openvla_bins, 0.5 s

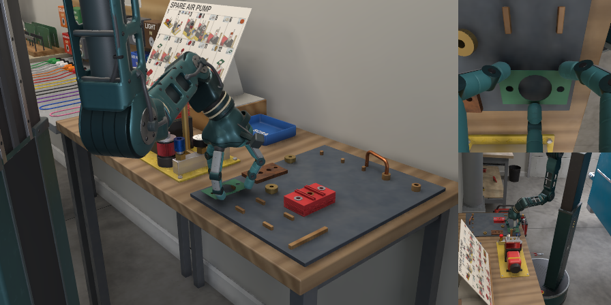R 0 64 1015, 3 92 38, -99 8 -11, 61, tips 0 -39 152, 34 20 153, -33 19 153. Base. Camera 468, -3 -93 -38

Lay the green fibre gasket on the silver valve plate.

128 117 123 128 128 128 100 128 127 129 128 128 128 128 128 128 128 128 128
